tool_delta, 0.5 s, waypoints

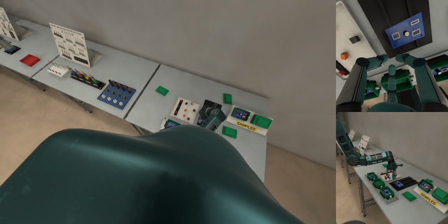R 258 789 313, 1 100 0, 21 -1 -98, 21, tips 0 -19 153, 16 9 153, -16 9 152. Base. Camera 859, 0 90 43, 100 0 0

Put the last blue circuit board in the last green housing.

R570503503500499532501i500500500m501500500 B500500500
